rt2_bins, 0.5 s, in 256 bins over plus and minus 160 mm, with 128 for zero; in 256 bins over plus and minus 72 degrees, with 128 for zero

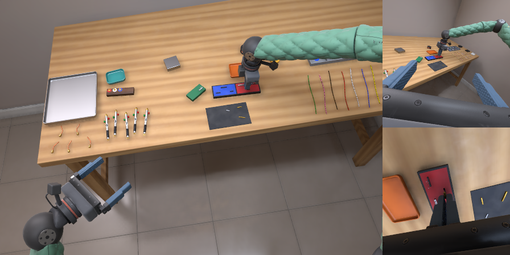R 779 -612 42, 3 4 -100, -74 67 0, 4. L 766 31 316, -1 -99 -14, -100 -1 9, 110. Camera 356 81 1089, 38 -33 -86, -74 -67 -7

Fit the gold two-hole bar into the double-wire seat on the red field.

0 128 128 125 128 128 128 241 128 128 128 128 128 128 0
